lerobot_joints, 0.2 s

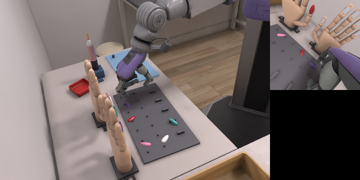R joints 28 84 121 -3 -57 7, 652 -310 853, -13 10 -99, 82 -55 -16, 31, tips 15 14 110, 15 83 111, 6 36 87, -9 32 79, -18 32 70. Torso joints 630. Base. Camera 1126 35 1312, -64 -47 -61, -52 85 -11
{"j1.pos": 28.1, "j2.pos": 84.2, "j3.pos": 120.9, "j4.pos": -2.5, "j5.pos": -56.8, "j6.pos": 7.0, "grip.pos": 33, "thumb_x.pos": 15.4, "thumb_y.pos": 13.7, "thumb_z.pos": 109.7, "index_x.pos": 15.2, "index_y.pos": 82.6, "index_z.pos": 110.7, "middle_x.pos": 6.3, "middle_y.pos": 36.2, "middle_z.pos": 86.9, "ring_x.pos": -8.9, "ring_y.pos": 31.6, "ring_z.pos": 78.5, "little_x.pos": -18.4, "little_y.pos": 32.0, "little_z.pos": 70.0, "t1.pos": 630.0, "forward.pos": 0.0, "left.pos": 0.0, "turn_left.pos": 0.0}

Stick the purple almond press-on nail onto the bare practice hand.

{"j1.pos": 27.4, "j2.pos": 84.4, "j3.pos": 119.4, "j4.pos": -4.5, "j5.pos": -57.6, "j6.pos": 8.6, "grip.pos": 44, "thumb_x.pos": 15.7, "thumb_y.pos": 5.4, "thumb_z.pos": 121.3, "index_x.pos": 15.6, "index_y.pos": 86.7, "index_z.pos": 121.6, "middle_x.pos": 6.2, "middle_y.pos": 36.0, "middle_z.pos": 86.9, "ring_x.pos": -8.9, "ring_y.pos": 31.5, "ring_z.pos": 78.2, "little_x.pos": -17.9, "little_y.pos": 31.8, "little_z.pos": 69.6, "t1.pos": 630.0, "forward.pos": 0.2, "left.pos": 0.1, "turn_left.pos": 0.0}
